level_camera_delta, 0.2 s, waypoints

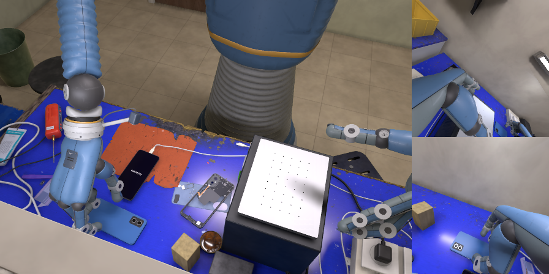R -242 779 366, 20 98 -6, -42 3 -91, 38, tips 28 31 190, 28 119 191, 11 70 120, -18 64 107. L 274 534 326, -94 32 10, -3 -36 93, 154, tips 26 17 196, 37 -167 199, 7 -168 200, -22 -169 194. Camera 829, 1 79 62, 100 -2 0

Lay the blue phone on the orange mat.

R500502500500500500501t500500500i500500500m500500500r500500500 L500500500
